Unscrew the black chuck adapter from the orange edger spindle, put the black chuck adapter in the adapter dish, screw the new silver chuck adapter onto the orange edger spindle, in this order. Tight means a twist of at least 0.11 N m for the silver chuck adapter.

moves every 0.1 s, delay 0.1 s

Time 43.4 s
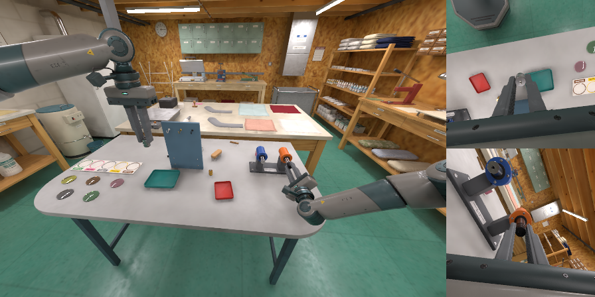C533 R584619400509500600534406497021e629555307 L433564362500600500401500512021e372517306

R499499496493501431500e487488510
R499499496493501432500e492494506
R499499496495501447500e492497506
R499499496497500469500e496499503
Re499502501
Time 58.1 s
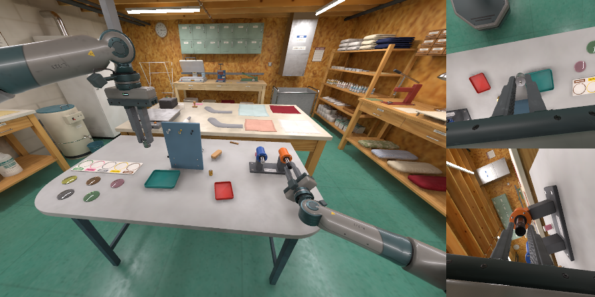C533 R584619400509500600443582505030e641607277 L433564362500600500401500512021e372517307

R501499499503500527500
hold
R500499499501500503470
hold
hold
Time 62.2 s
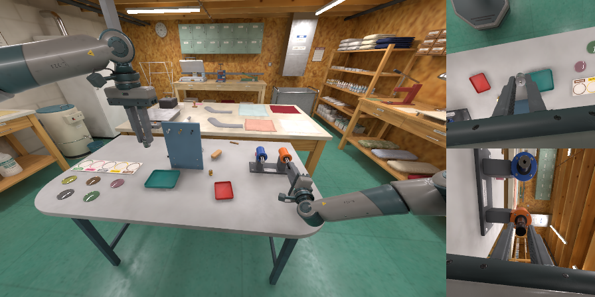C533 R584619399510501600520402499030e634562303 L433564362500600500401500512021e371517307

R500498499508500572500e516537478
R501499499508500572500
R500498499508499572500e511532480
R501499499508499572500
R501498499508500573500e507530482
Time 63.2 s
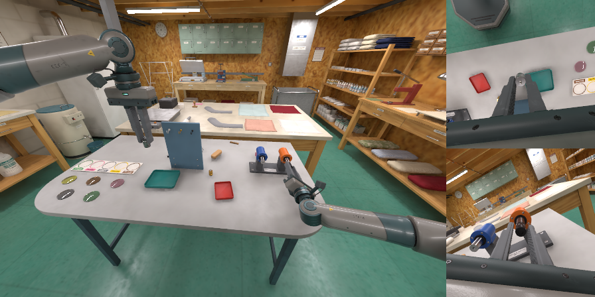C533 R584619399509501600575566493030e643590286 L433564362500600500401500512021e372517307

R501499499508500572500
R501499499508500572500e496530485
R500499499507500573500
R500499499507500573500e493531486
R500499499507500573500
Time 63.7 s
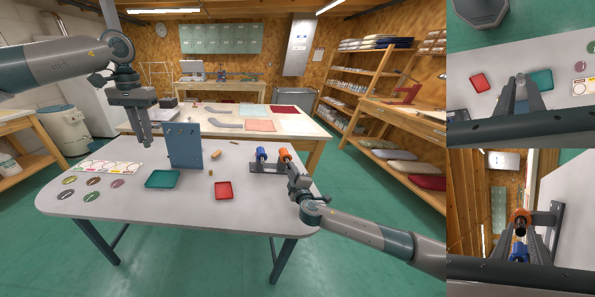C533 R584619400509500600481598501030e642602279 L433564362500600500401500512021e372517307

R500499499507500568500e490531486
R500499499505500549500
R501499499503500527500
hold
R500499499501500502470
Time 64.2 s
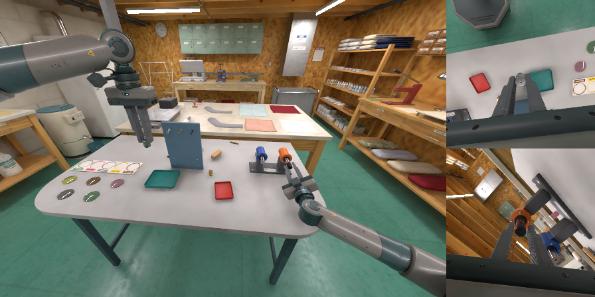C533 R584619400509500600420559507030e639613274 L433564362500600500401500512021e372517307

hold
hold
hold
hold
hold
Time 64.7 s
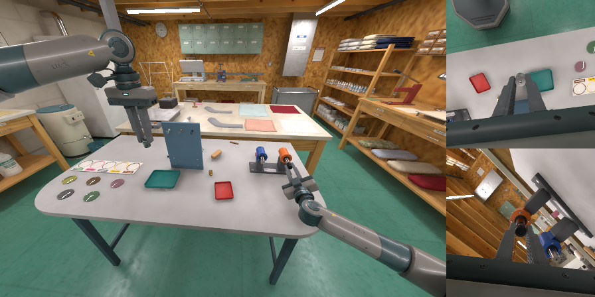C533 R584619400509500600419559507021e639613274 L433564362500600500401500512021e372517307

R500499499500500496500
R500499499498500477500
R500499499496500455500e506478513
R500499499494500438500
R500499499493500430500
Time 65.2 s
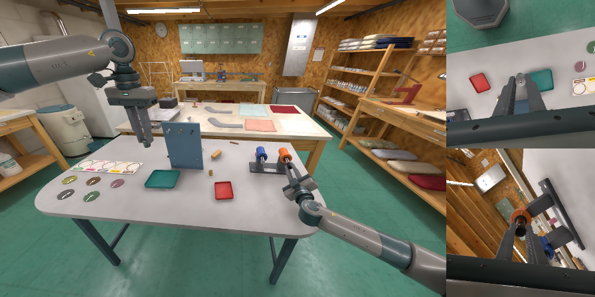C533 R584619400509500600440580506021e640611275 L433564362500600500401500512021e372517307

R500499499493500428500e506468518
R500499499493500428500
R500499499493500428500e502468519
R500499499493500427500
R500499499493500427500e499469519
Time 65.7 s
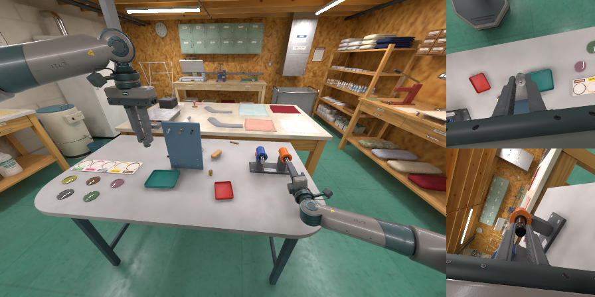C533 R584619399509500600547588496021e643595283 L433564362500600500401500512021e372517307

R500499499493500427500
R500499499493500428500e496468520
R500499498493500428500
R500499498493500428500
R500499498493500427500e492469520
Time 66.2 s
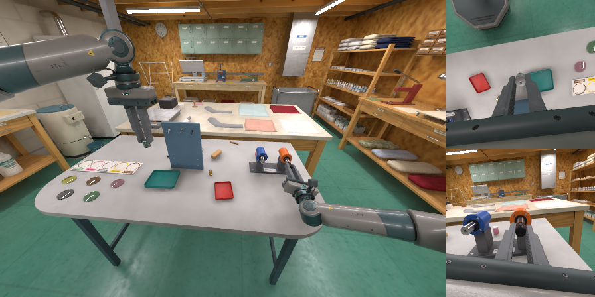C533 R584619399509500600599513491021e643585288 L433564362500600500401500512021e372517307

R499499498493500427500
R499499497493500427500e488466522
R499499497493500428500
R499499497493500428500e482465524
R499499497493500428500
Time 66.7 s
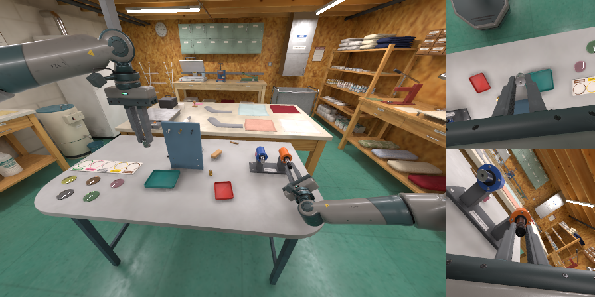C533 R584619399509500600561421495021e639571296 L433564362500600500401500512021e372517307

R499499496493500428500e476463527
R499499496493500428500e471463527
R499499496493500431500
R499499497495500450500
hold
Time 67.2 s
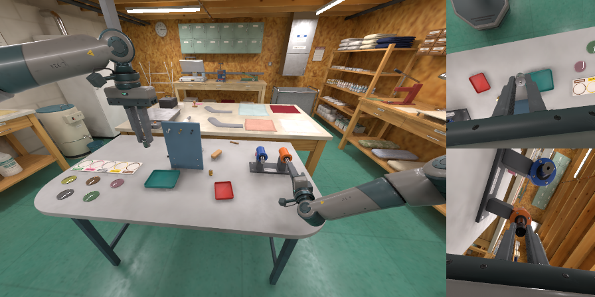C533 R584619399509500600459409504021e627553308 L433564362500600500401500512021e372517306

hold
R500499496500500498500
hold
hold
R499499497502500524510
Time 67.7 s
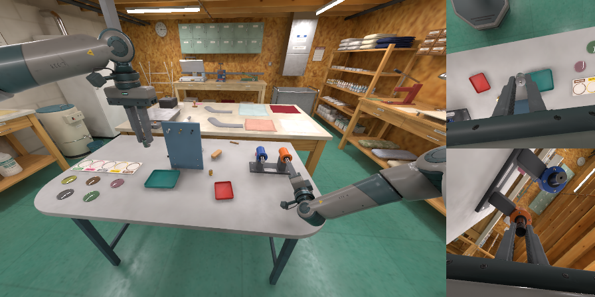C533 R584619399509500600450413505021e626552309 L433564362500600500401500512021e372517306

R499499497505500547509
R499499497506500566500e527536477 Le502501503
R501499498507500571500
R501499500508500573500
R501499500508500572500e519539477
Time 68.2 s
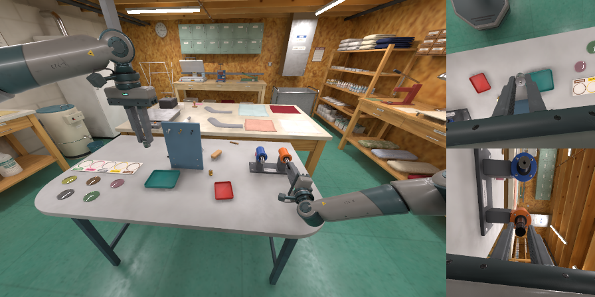C533 R584619399510501600530405498030e636565301 L433564362500600500401500512021e372517307

R501498500508500572500
R501498499508499572500e512534480
R500498499508499572500
R500499499508500572500
R500499499507500572500e506532482
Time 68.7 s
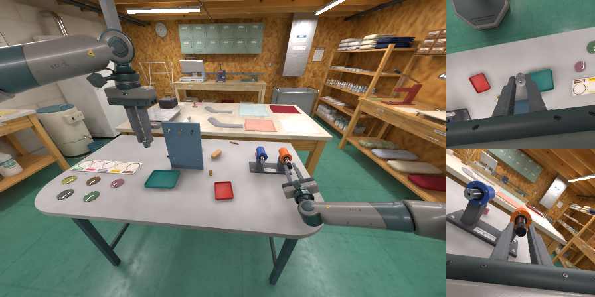C533 R584619399509501600594468491030e641577293 L433564362500600500401500512021e372517307

R500499499508500573500
R500498499508500573500e503529484
R501499499508500572500
R500498499508500572500
R500499499508500572500e499530485
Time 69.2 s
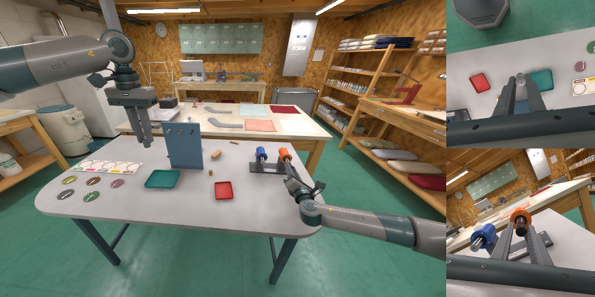C533 R584619399509501600575566493030e643590286 L433564362500600500401500512021e372517307

R501499499507500572500
R500499499507500572500
R501499499507500573500e494531485
R500499499508500573500
R500499499508500572500e491531485
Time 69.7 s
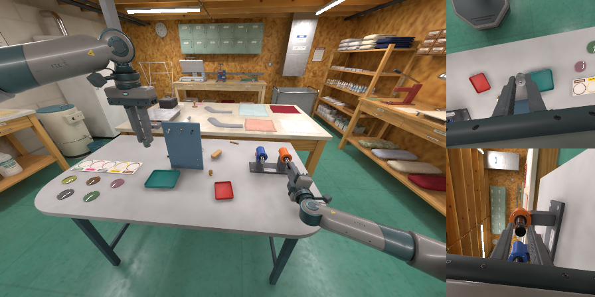C533 R584619399509501600481598501030e642602279 L433564362500600500401500512021e372517307

R500499499507500568500
R501499499505500549500
R501499499503500527500
hold
R499498499501500502470
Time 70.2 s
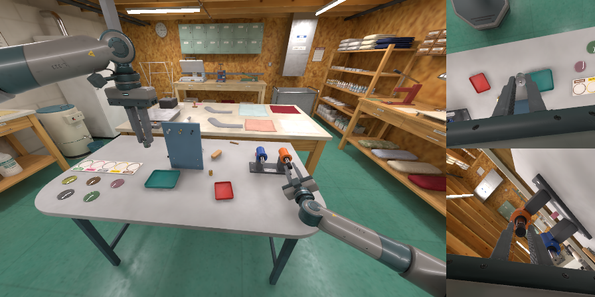C533 R584619399509500600420559507030e639614273 L433564362500600500401500512021e372517307

hold
R500498499500500500500
hold
R500498499500500496500
R500498499498500477500e503488508
R499498499496500455500
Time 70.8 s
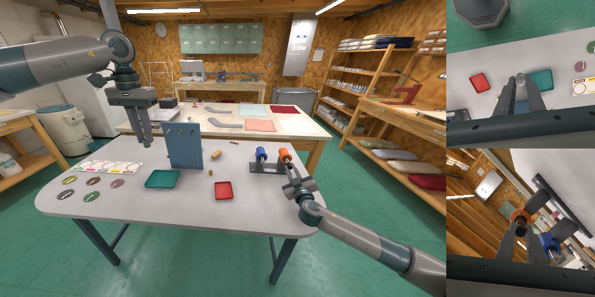C533 R584619399509500600421561507021e639614273 L433564362500600500401500512021e372517307

R499498499494500437500e508470517
R499499499493500430500
R499499499493500428500e506467519
R499499499493500427500
R499499499493500427500
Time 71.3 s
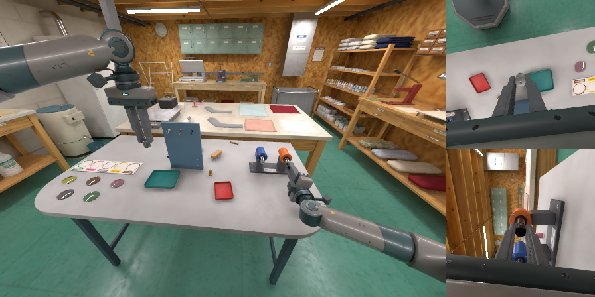C533 R584619399509500600508600499021e643600280 L433564362500600500401500512021e372517307

R499499499493500427500e501470518
R499499499493500427500
R499499499493500427500e498468520
R499499499493500427500
R499499498493500427500e495468520
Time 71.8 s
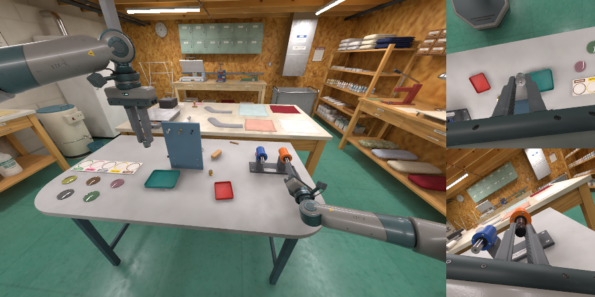C533 R584619399509500600590543492021e643587287 L433564362500600500401500512021e372517307

R499499498493500427500
R499499498493500427500e491469521
R499499498493500428500
R499499497493500428500e488466522
R499499497493500428500
